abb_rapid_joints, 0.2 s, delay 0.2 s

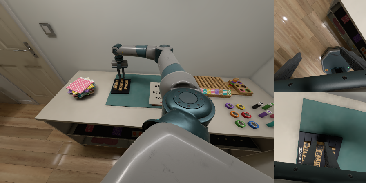R joints 80 64 -85 80 -94 86 -109, 618 -555 56, 0 0 -100, -83 -56 0, 23. L joints 107 42 -91 104 -75 97 -117, 579 218 263, 0 0 -100, 0 -100 0, 128. Torso joints 661. Base. Head -55 46. Camera 102 -67 588, 40 -57 -72, -82 -57 0
T_ROB_R: MoveAbsJ [80.4,64.4,-84.8,79.9,-93.6,85.9,-108.6], vmax, fine, tool0;
T_ROB_R: g_MoveTo 23.1;
T_ROB_L: MoveAbsJ [106.9,42.1,-91.0,104.4,-75.3,96.8,-116.8], vmax, fine, tool0;
T_ROB_L: g_MoveTo 128.0;
Set_torso [661.3];
Set_base [0.0,0.0,0.0];
Set_head [-55.1,45.8];

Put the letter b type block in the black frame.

T_ROB_R: MoveAbsJ [78.4,64.1,-85.1,79.5,-94.1,83.6,-108.7], vmax, fine, tool0;
T_ROB_R: g_MoveTo 17.3;
